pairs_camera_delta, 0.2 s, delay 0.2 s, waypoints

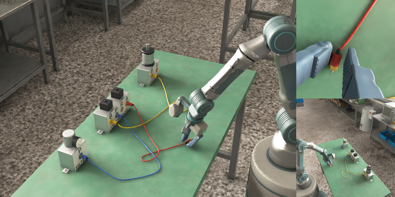R 159 173 1775, -18 65 73, -63 -65 42, 23. Base. Camera 1180, -1 -82 -57

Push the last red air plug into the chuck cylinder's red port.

position x=+0 y=+9 z=+6 rotation rx=+0.0 ry=+0.5 rz=+0.2 grip=-8 | base forward=-1 left=+0 turn_left=+0.0
